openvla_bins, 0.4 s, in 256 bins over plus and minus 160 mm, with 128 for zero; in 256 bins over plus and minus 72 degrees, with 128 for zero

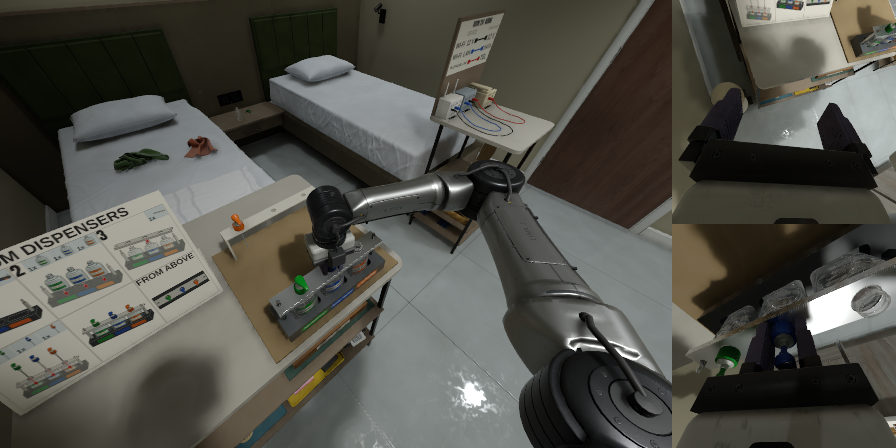R -13 93 581, 0 67 74, 91 -30 27, 28. L -393 397 39, -15 -13 98, 97 -23 12, 94. Base. Head -49 47. Camera 625, 0 -68 -74

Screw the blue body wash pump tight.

128 128 128 127 127 127 135 128 128 128 128 128 128 255 128 128 128 128 128
